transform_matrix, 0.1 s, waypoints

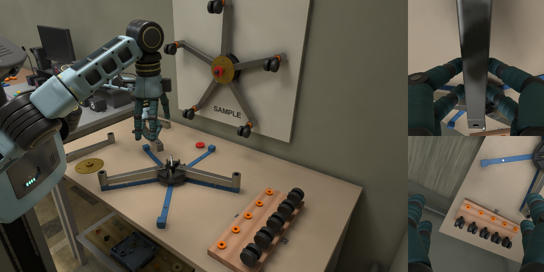R 474 35 398, 0 0 -100, 0 100 0, 112, tips 19 -66 131, 19 66 131, -19 66 131, -19 -66 131. L 292 482 119, 14 -20 -97, 81 59 0, 18, tips 19 17 130, 19 -18 131, -19 -18 131, -19 18 130. Base. Camera 711 -611 715, -14 87 -46, 99 15 -1
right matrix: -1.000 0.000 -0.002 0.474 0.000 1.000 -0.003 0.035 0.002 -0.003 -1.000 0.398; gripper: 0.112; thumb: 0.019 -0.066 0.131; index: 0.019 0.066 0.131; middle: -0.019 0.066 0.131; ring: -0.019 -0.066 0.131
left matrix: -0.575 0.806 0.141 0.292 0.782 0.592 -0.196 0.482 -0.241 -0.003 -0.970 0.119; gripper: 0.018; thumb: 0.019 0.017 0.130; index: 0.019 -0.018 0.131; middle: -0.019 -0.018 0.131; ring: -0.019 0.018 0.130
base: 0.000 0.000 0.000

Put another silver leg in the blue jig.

right matrix: -1.000 -0.001 -0.001 0.475 -0.001 1.000 -0.001 0.035 0.001 -0.001 -1.000 0.398
left matrix: -0.646 0.745 0.166 0.322 0.718 0.667 -0.199 0.451 -0.259 -0.009 -0.966 0.106; gripper: 0.004; thumb: 0.019 -0.014 0.114; index: 0.019 0.025 0.100; middle: -0.019 0.025 0.101; ring: -0.019 -0.024 0.102
